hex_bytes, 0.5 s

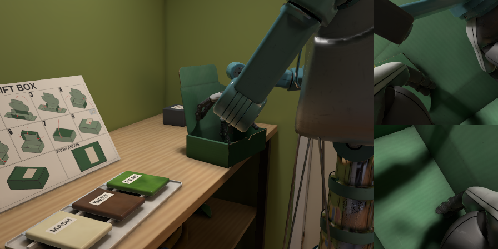R 196 330 1170, 54 81 -23, -75 59 32, 96, tips 15 -12 123, 21 106 124, 4 110 123. L 95 268 1093, -22 96 14, 80 26 -53, 96, tips 16 12 123, 22 -106 124, 4 -106 125. Base. Camera 1181, 0 24 97, 100 0 0

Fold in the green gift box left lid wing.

8008008008008008000008008008008008008008017C48298209767386A58067F80148008008008008008008027ED7F8800800800
